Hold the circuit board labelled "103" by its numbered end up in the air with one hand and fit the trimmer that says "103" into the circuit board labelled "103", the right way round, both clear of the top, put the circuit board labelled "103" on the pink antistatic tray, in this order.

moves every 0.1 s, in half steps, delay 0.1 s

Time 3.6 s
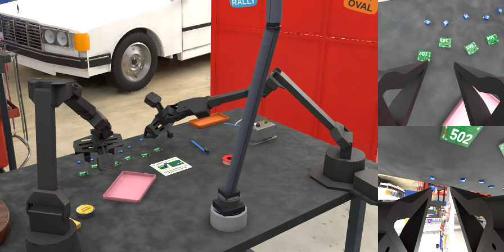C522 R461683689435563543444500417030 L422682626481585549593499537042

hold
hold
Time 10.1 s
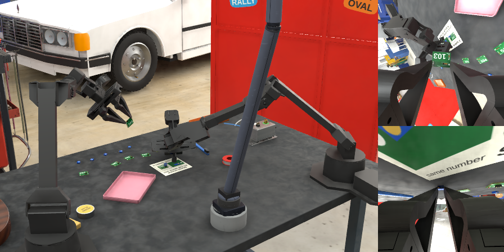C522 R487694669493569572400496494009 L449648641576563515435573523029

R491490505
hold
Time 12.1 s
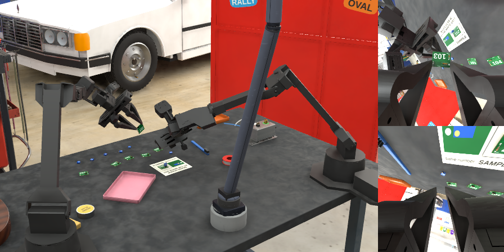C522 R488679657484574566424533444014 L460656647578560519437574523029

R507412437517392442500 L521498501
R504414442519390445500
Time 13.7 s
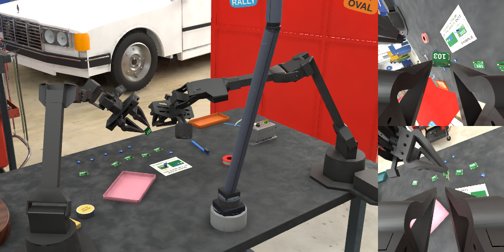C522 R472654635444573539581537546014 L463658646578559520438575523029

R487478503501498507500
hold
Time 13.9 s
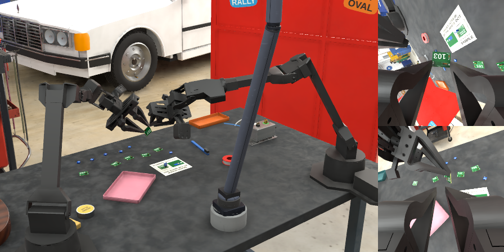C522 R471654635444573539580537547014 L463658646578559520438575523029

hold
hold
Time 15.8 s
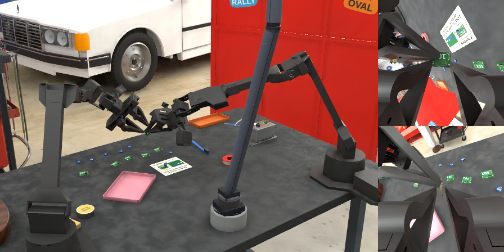C522 R468662645431565532569547555014 L463658646578559520438575523029

hold
R491476502501500507486
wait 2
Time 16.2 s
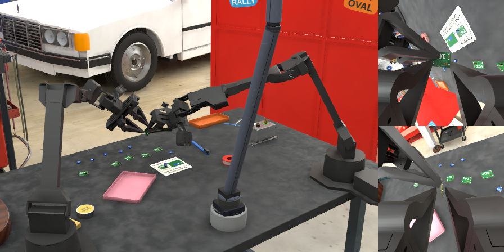C522 R468662645431564532569547555010 L463658646578559520438575523029

hold
hold
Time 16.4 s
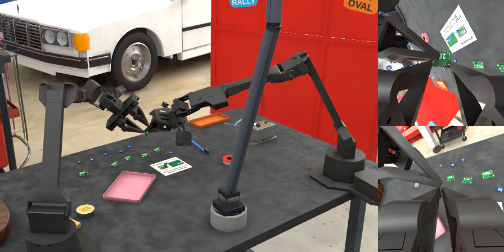C522 R468662645430564532569547555002 L463658647578559520438575522029

hold
L503488500506502501510
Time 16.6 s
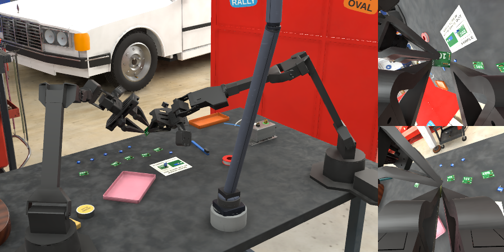C522 R468662645430564532569548555001 L463658647578559520438575522029

L503488500506502501509
hold
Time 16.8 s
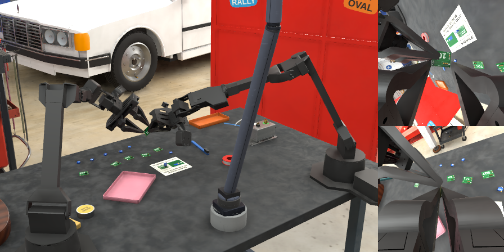C522 R468662645430564532569547555001 L463658647578559520438575523038

hold
L497476497507502502500
L483454488512506505500
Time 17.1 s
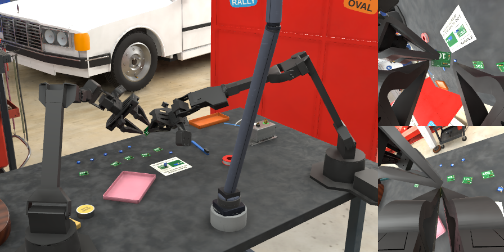C522 R468662645430564532569547555001 L463658647578559520438575523038

L473442483529518520500
R494478505501500504500 L467442478553538545500
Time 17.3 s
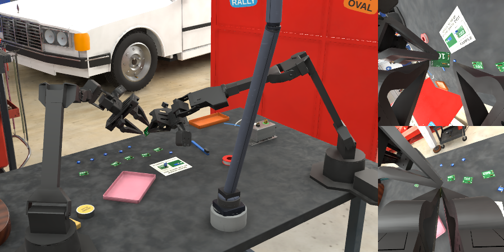C522 R468662644430564531568547555001 L462657645577561519436572527038

R503468513499504506500 L469454484569554565492
R516452513494508508500 L481476490574566577500
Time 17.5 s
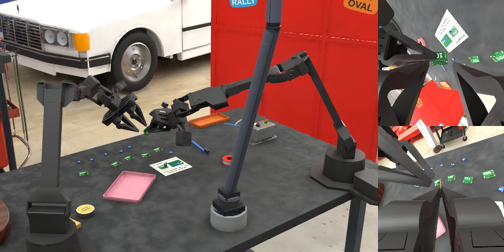C522 R468662645430564532569547555001 L458656644569570520431556546033

R538434515485518510500 L496496498570574582500
R565412519473528514500 L502514509566580583500
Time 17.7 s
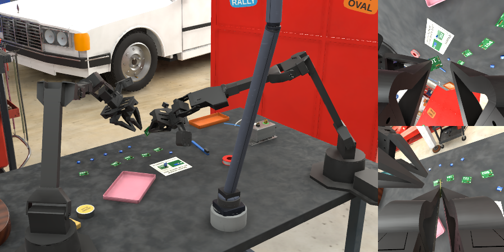C522 R470662646432565532571549552001 L457659643556580520433530568030

R586396520466536518500 L504518517563584583500
R598394518460540520500 L506516526560586582500
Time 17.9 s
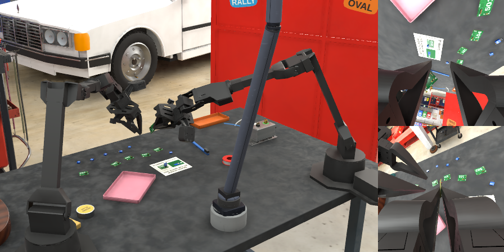C522 R474658646432566532573553543001 L457661643545587521443510582030

R603402511458542519500 L512514534556588581500
R605406501457540520500 L523514538551590580500
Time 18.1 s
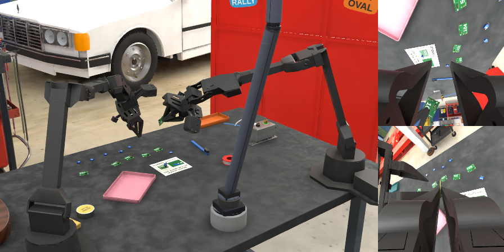C522 R483651648434568533575562524001 L458665645527592527473480594030

R606412490457538520500 L533512540548592580500
R606416480457536520500 L543510540544592578500
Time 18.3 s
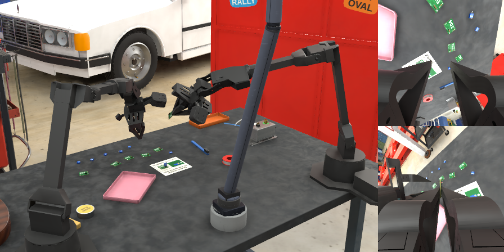C522 R489647648435569532575566512001 L459667646517593532496469595030

R605420473455536521500 L553512539541594578500
R605424467455534521500 L563512539538596578500
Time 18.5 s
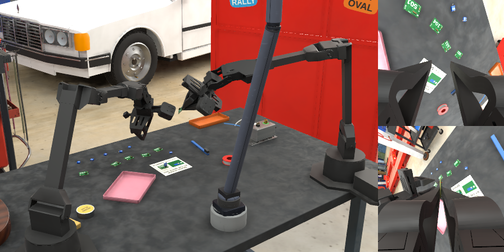C522 R498642647435570530572569496001 L462669649506592538529462588030

R599430463457532520500 L576518536535596577500
R590438462461526519500 L586522532531594575500
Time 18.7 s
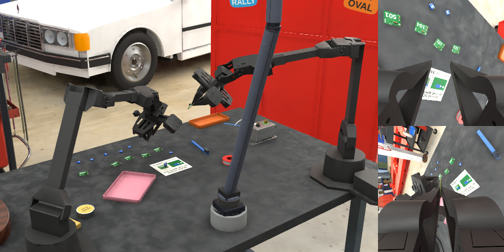C522 R508637644434570528566571476001 L468673652496588548566466567030

R573448466469520515500 L591530529527588571500
R554458474477514513500 L587534527523576562500
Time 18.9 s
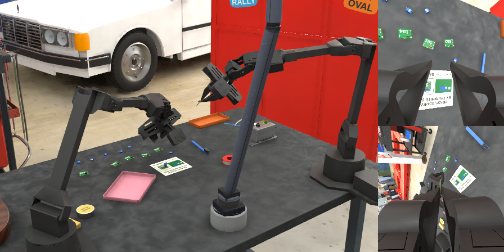C522 R514634641434570525561571464001 L475677653491583555587479545030

R534468482485508510500 L569532526517558546500
R520476489 L546522527511538529500
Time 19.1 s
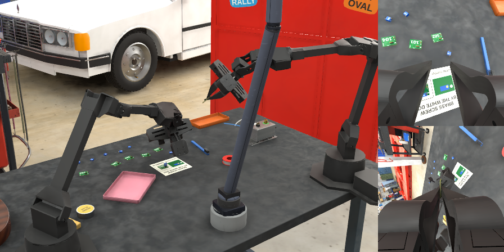C522 R516632639433570524559570460001 L480680654490580559595489531030

L524508526509522514500
hold
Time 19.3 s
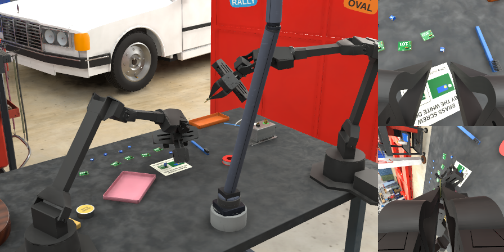C522 R517632639433570523558570458001 L483684655490578562598497521030

L508484516
hold
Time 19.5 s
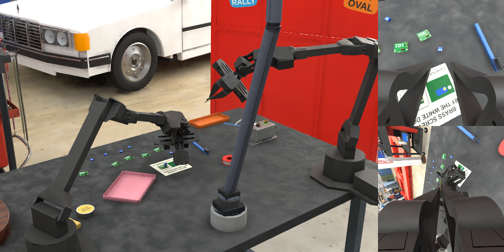C522 R517632639433570523558569458001 L484685656490578562598498518030

hold
hold
hold
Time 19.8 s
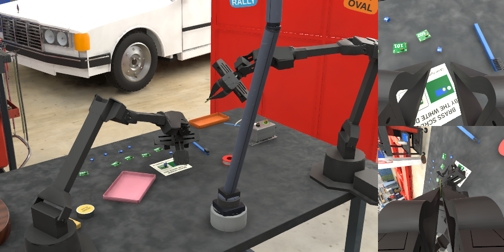C522 R517632639433570523558569458001 L484685656490578562598498518030

hold
L500482518506500498490
L495486528
L489496546506502498500
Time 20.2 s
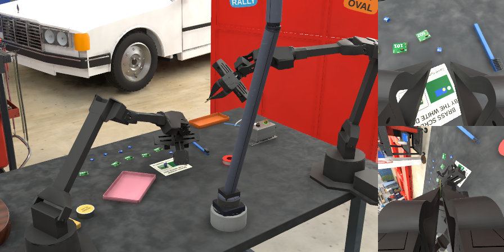C522 R517632639433570523558569458001 L484685656490578562598498518027

L483506558506504498500
L484514562
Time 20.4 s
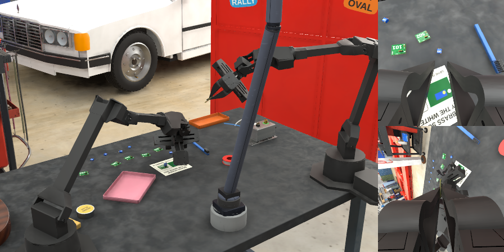C522 R517632639433570523558569458001 L484687659490577563599498517020

L488514554506502498500
L496508542
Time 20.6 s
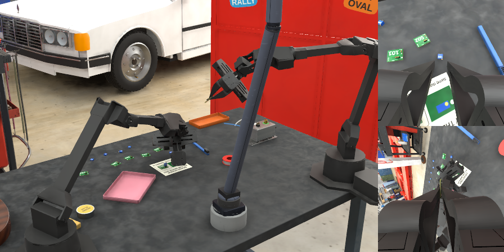C522 R518632639433571523558569458001 L482690664491577563599498516020

L503500529
L507490521
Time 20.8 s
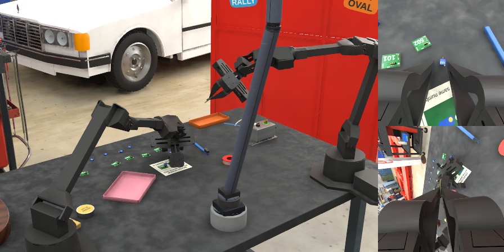C522 R518632639433571523558569458001 L481692666491577563599499516020

hold
hold
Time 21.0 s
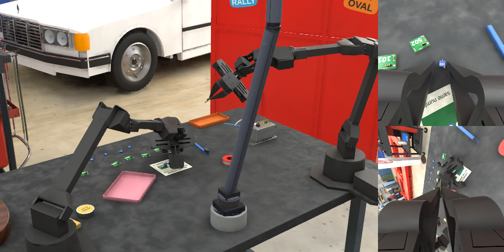C522 R518632639433571523558569458001 L481693667491577563599499516020

hold
hold
hold
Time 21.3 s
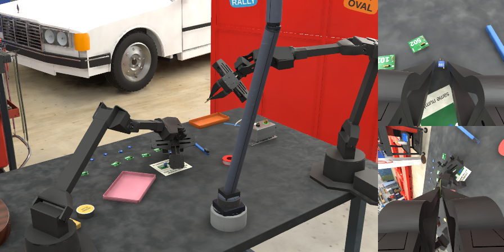C522 R518632639433571523559569458001 L481693667491577563599498516020

hold
L502478512506500498480
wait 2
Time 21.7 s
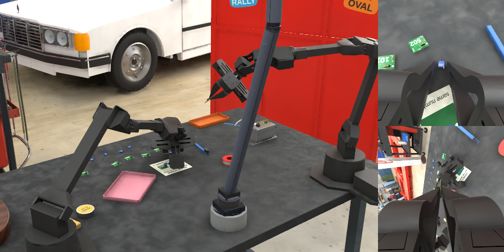C522 R518632639433571523559569458001 L481693667491577563599498516014

hold
hold
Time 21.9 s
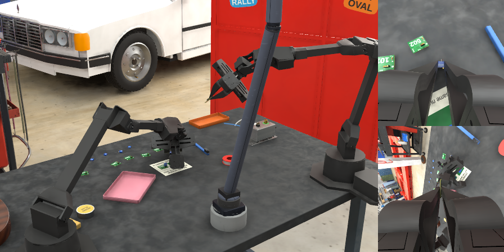C522 R518632639433571523559569458001 L481693667491577564599498516009

hold
R509480492 L500458513506498495500
R517480483501496507500 L498420517509496492500
R531486462501492507500 L489382525511484475500
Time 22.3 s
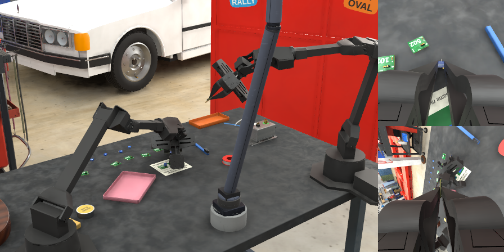C522 R518632638433571523558569458001 L481693667491577563599498516009

R544498437501484507500 L475346536510462450500
R527512426501486507500 L464332538509438423500
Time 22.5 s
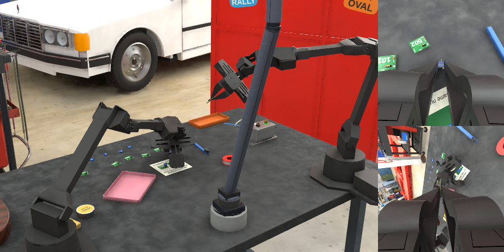C522 R520632636432570522559570459001 L481690667492578562598494520009

R483528436502492506500 L455350527500422406500
R439536464501502504500 L456376510493416397500
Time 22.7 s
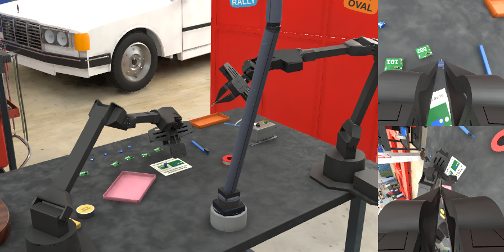C522 R523634631431570519560570461001 L479683669495579562593480532009

R408542498503508503500 L469390497486416395500
R390534524503514503500 L482398484480416394500
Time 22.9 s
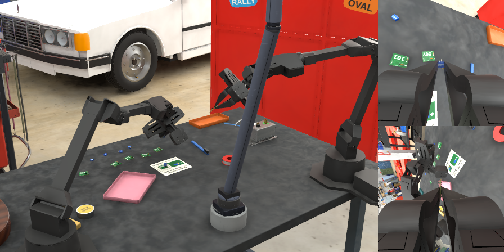C522 R520638627431570519560570461001 L474677670502581559574459554009

R386528537502516506500 L490404475476416395500
R389530548502518506500 L495406468473416395500
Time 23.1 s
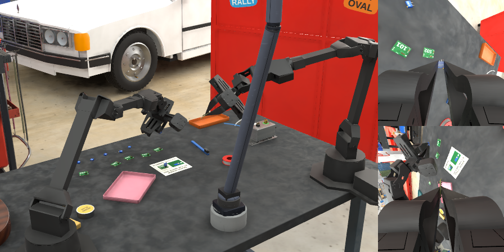C522 R510643628432570522559570459001 L472672669514583554536445575009

R393532552501516507500 L498406466470418398500
R401532553499514506500 L499404464466418399500
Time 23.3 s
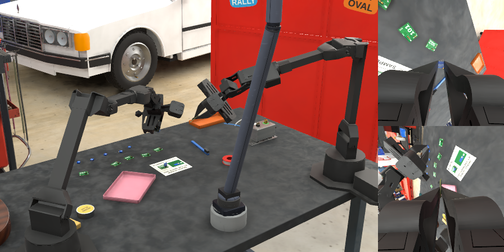C522 R504646631433570525557570457001 L472670667522583551510447584009

R413530551499514506500 L501402463461420400500
R432522543 L501400460457420401500
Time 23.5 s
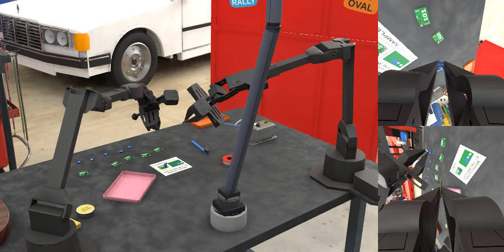C522 R494652636435570528555570454001 L471665663535581547468463587009

R450512534501508507500 L501400457454422400500
R465498521 L503400453451422403500
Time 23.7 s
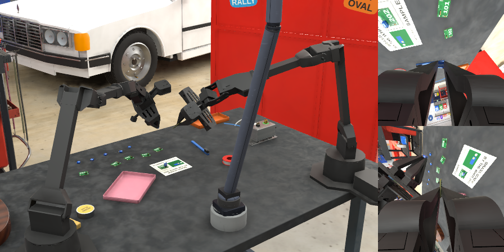C522 R490655639436570530553570452001 L471661660546577545441488580009

R476488512 L505402452448424403500
R484482506 L506406454448430408500
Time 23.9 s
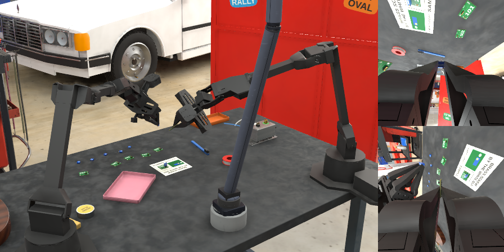C522 R488657641436570531553570451001 L472658657553572544428511569009

L508416457452438417500
L512430464462452435500
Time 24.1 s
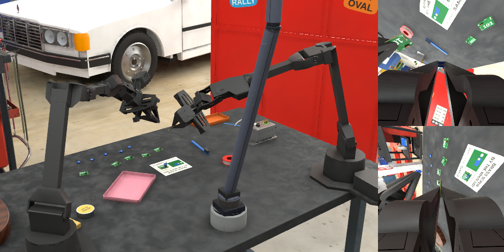C522 R487657641436570531552570452001 L472652652563564544423547543009

L518446472476468455500
R490480503499502506500 L519458479491482474500
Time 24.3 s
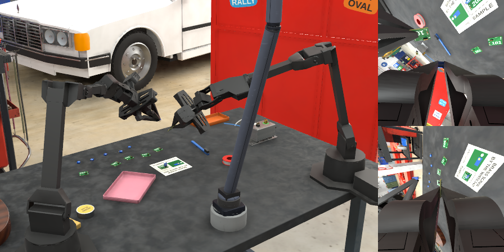C522 R487657641436570531552570452001 L473650649567558545427564525009

hold
hold
